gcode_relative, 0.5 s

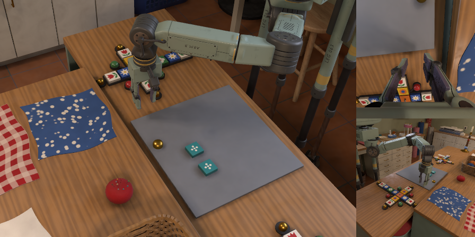R 752 -119 65, 0 0 -100, 92 -39 0, 38. Camera 1446 625 1054, -52 -45 -73, -70 72 5

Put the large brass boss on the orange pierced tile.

G91 G1 X49.5 Y97.4 Z-4.4 A0.1 B-0.2 C5.7 S38.0
